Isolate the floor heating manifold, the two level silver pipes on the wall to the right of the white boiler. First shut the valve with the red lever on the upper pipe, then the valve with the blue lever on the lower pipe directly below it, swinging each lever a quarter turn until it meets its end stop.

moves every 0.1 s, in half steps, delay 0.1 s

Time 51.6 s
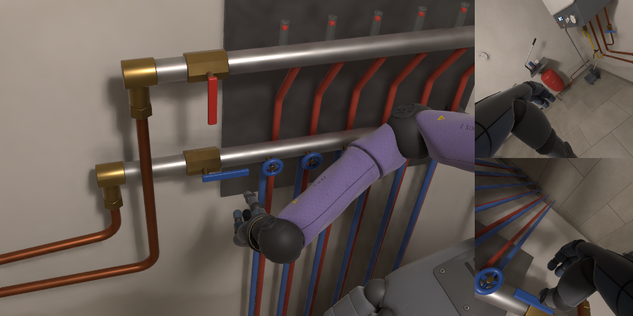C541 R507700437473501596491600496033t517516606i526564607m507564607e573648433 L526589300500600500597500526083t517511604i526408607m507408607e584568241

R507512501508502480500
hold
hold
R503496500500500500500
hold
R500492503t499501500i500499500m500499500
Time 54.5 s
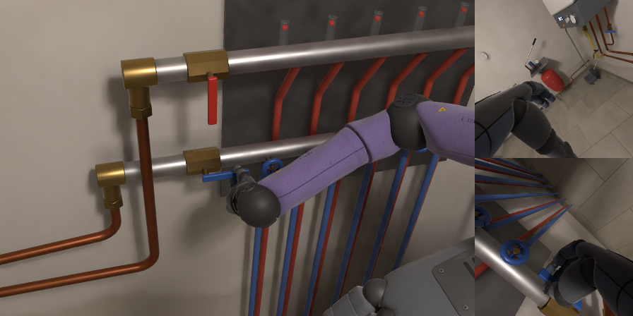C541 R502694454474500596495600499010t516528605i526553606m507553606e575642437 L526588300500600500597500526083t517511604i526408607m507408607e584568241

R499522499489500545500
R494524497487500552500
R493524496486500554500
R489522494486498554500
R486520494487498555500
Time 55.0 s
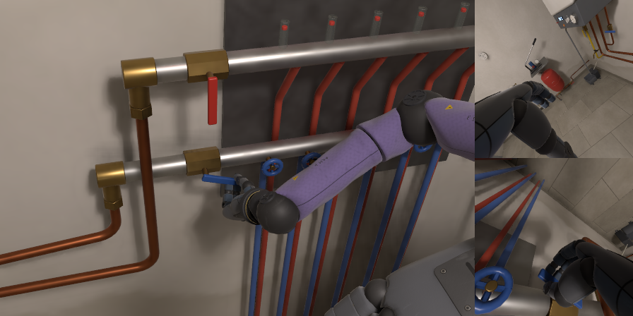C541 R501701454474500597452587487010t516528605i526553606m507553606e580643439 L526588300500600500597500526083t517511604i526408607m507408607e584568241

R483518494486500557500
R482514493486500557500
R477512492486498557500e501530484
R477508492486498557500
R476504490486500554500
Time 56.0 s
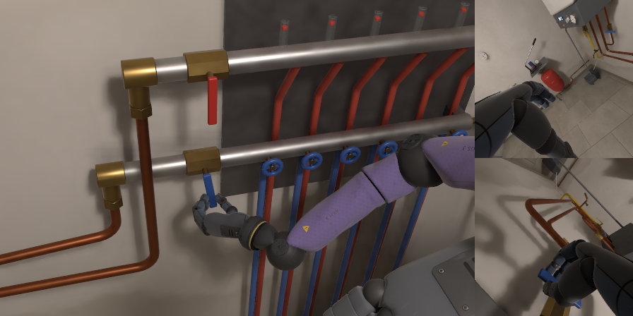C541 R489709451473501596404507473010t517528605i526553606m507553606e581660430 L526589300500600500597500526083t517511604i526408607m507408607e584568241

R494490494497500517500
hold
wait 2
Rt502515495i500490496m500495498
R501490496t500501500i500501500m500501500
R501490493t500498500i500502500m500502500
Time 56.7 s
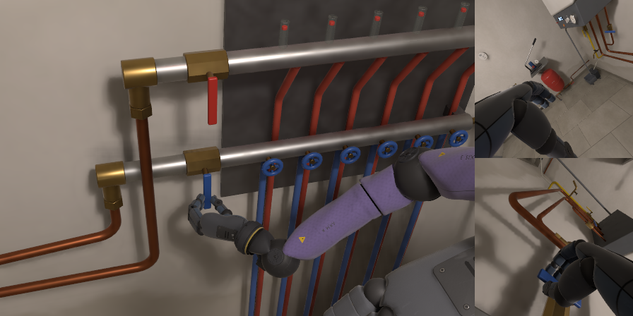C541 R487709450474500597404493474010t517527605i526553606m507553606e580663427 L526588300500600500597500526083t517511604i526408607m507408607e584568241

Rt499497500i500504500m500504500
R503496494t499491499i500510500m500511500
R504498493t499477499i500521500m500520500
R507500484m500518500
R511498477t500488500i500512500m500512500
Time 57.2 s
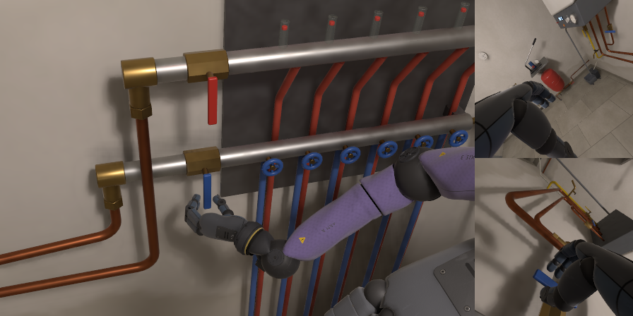C541 R487708448474500596404492474042t517510605i526568606m507568606e580663426 L526589300500600500597500526083t517511604i526408607m507408607e584568241

R513498465
R516498453
R517498441i500501500m500501500
R520496435
R521496431e499514487
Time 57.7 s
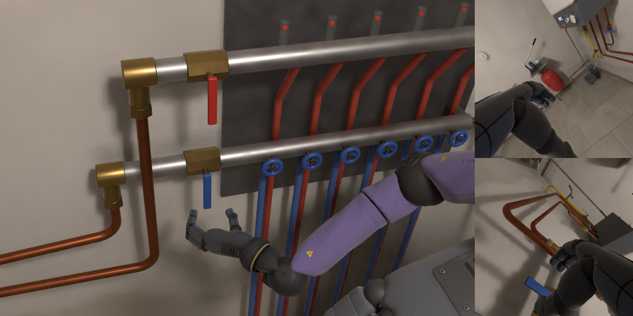C541 R491709436474500596404492474057t517503605i526576606m507576606e582666425 L526589300500600500597500526083t517511604i526408607m507408607e584568241

R520496435e496514484
R516496445
R513496456
R510498470
R506496483
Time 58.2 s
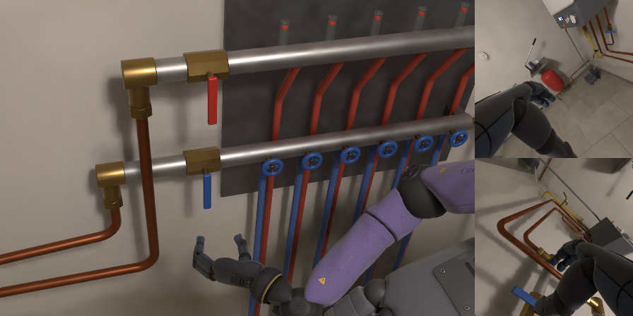C541 R495709422474500596404492474057t517503605i526576606m507576606e582669422 L526588300500600500597500526083t517511604i526408607m507408607e584568242

hold
R503496497
hold
hold
hold
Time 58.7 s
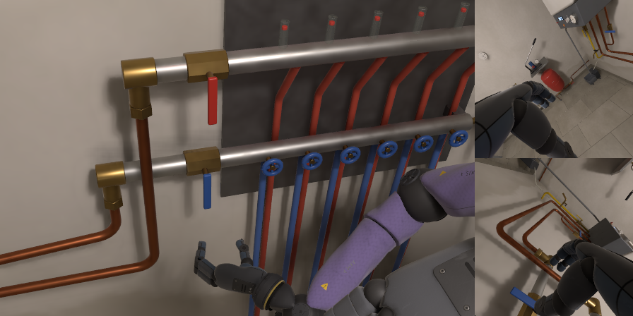C541 R495709420474500597404492474057t517503605i526576606m507576606e582669421 L526589300500600500597500526083t517511604i526408607m507408607e584568242

hold
hold
hold
hold
hold
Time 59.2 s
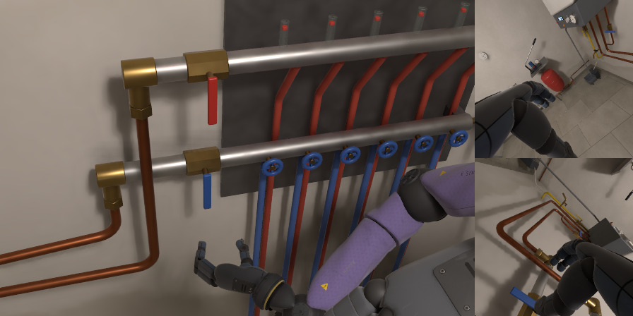C541 R495709420474500597404492474057t517503605i526576606m507576606e582669421 L526589300500600500597500526083t517511604i526408607m507408607e584568242

done
